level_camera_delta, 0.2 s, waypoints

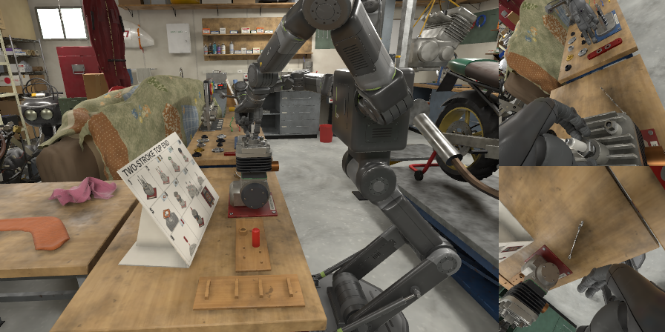R -13 236 1339, 24 0 -97, -2 100 -1, 66, tips 15 6 124, 24 87 125, 6 88 126, -10 40 66, -21 39 59. L 8 230 1000, 1 100 0, 43 -1 -90, 28, tips 15 -25 125, 24 -69 126, 6 -68 125, -10 -40 66, -21 -39 60. Base. Camera 499, -1 33 94, 100 2 0

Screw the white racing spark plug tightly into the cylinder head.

R501500501500500500501t499499500m500500500r500500499l500500500 L500498500501470501500t500500500m500500500r500500500l501500500 B500500500
